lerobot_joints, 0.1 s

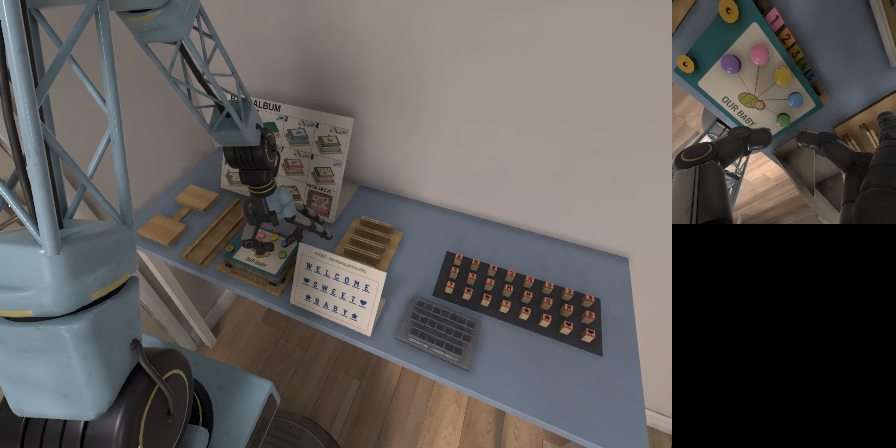R joints -16 27 -7 132 -2 25 60, 510 63 883, -5 -8 -100, 68 -74 3, 28, tips 0 -26 157, 30 119 161, 0 24 160, -30 118 162. Torso joints 506. Base. Camera 51 -281 1540, 63 26 -73, 34 -94 -4
{"j1.pos": -16.5, "j2.pos": 26.9, "j3.pos": -6.8, "j4.pos": 132.0, "j5.pos": -2.3, "j6.pos": 24.8, "j7.pos": 59.8, "grip.pos": 18, "thumb_x.pos": 0.0, "thumb_y.pos": -26.4, "thumb_z.pos": 157.2, "index_x.pos": 30.3, "index_y.pos": 119.4, "index_z.pos": 161.0, "middle_x.pos": 0.0, "middle_y.pos": 24.5, "middle_z.pos": 159.8, "ring_x.pos": -30.3, "ring_y.pos": 118.1, "ring_z.pos": 162.3, "t1.pos": 506.4, "forward.pos": 0.0, "left.pos": 0.0, "turn_left.pos": 0.0}

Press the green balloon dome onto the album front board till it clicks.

{"j1.pos": -17.3, "j2.pos": 22.7, "j3.pos": -6.0, "j4.pos": 132.3, "j5.pos": -1.2, "j6.pos": 27.7, "j7.pos": 60.2, "grip.pos": 30, "thumb_x.pos": 0.0, "thumb_y.pos": -36.7, "thumb_z.pos": 159.3, "index_x.pos": 30.3, "index_y.pos": 124.0, "index_z.pos": 157.3, "middle_x.pos": 0.0, "middle_y.pos": 34.7, "middle_z.pos": 161.3, "ring_x.pos": -30.3, "ring_y.pos": 124.2, "ring_z.pos": 158.0, "t1.pos": 506.4, "forward.pos": -0.2, "left.pos": 0.1, "turn_left.pos": 0.0}
